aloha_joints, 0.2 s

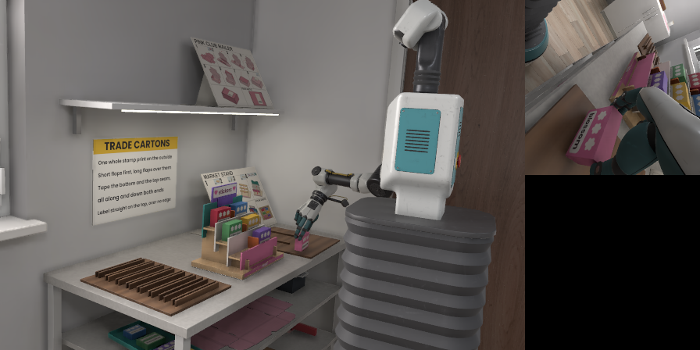R joints 25 42 57 79 -88 -120, 450 -474 74, 34 0 -94, -2 100 0, 79, tips 15 0 125, 23 95 126, 6 95 125, -10 42 56, -22 41 52. Torso joints 451. Base. Camera -155 1289 575, 41 -90 -15, -91 -42 6
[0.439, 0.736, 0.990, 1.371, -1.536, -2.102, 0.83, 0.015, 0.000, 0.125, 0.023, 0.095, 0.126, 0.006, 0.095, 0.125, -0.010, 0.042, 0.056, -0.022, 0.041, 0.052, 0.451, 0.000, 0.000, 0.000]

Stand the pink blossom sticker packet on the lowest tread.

[0.410, 0.767, 1.067, 1.406, -1.545, -2.046, 0.67, 0.016, 0.012, 0.125, 0.023, 0.089, 0.126, 0.006, 0.089, 0.125, -0.011, 0.043, 0.056, -0.021, 0.041, 0.052, 0.451, 0.000, 0.000, 0.000]
